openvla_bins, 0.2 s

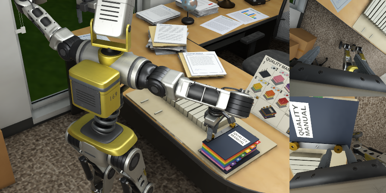R 302 168 1679, -2 81 59, -58 47 -66, 41. L -266 -355 1815, -2 81 59, 84 33 -42, 110. Base. Camera 1972, 2 -81 -59

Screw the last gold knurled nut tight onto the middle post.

150 119 131 129 94 103 98 128 128 128 128 128 128 255 128 128 128
